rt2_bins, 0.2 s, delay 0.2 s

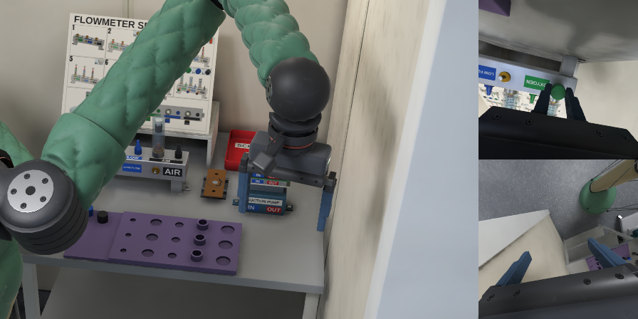R 80 -649 564, 0 0 -100, 0 100 0, 110. L 718 37 74, 96 20 -20, -20 98 0, 27. Base. Camera -871 -811 1272, 82 20 -54, 28 -96 7

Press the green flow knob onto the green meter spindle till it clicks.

0 127 128 128 128 128 128 0 133 129 128 128 128 128 255 128 128 128
